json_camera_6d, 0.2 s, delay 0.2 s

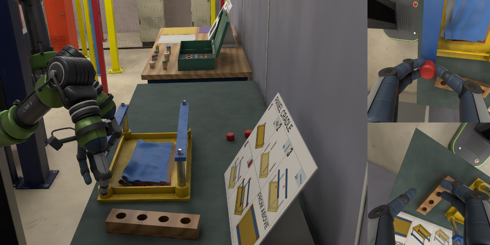R -185 128 900, 4 91 40, -54 -32 78, 41, tips 0 -30 145, 12 29 147, -12 29 146. L -223 64 1125, -3 91 42, 100 4 -3, 17, tips 0 17 144, 12 -15 146, -12 -18 146. Base. Camera 668, -4 -91 -40
{"right": {"position": [-0.185, 0.128, 0.900], "rotation": [-0.841, 0.252, -0.478, -0.539, -0.318, 0.780], "gripper": 0.041, "thumb": [0.000, -0.030, 0.145], "index": [0.012, 0.029, 0.147], "middle": [-0.012, 0.029, 0.146]}, "left": {"position": [-0.223, 0.064, 1.125], "rotation": [0.041, -0.415, 0.909, 0.999, 0.041, -0.027], "gripper": 0.017, "thumb": [0.000, 0.017, 0.144], "index": [0.012, -0.015, 0.146], "middle": [-0.012, -0.018, 0.146]}, "base": [0.000, 0.000, 0.000]}

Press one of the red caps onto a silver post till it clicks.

{"right": {"position": [-0.185, 0.128, 0.900], "rotation": [-0.841, 0.252, -0.478, -0.539, -0.318, 0.780], "gripper": 0.042, "thumb": [0.000, -0.029, 0.146], "index": [0.012, 0.029, 0.147], "middle": [-0.012, 0.029, 0.146]}, "left": {"position": [-0.222, 0.070, 1.128], "rotation": [0.041, -0.414, 0.909, 0.999, 0.041, -0.027], "gripper": 0.002, "thumb": [0.000, -0.003, 0.136], "index": [0.012, 0.004, 0.137], "middle": [-0.012, 0.003, 0.137]}, "base": [0.000, 0.000, 0.000]}
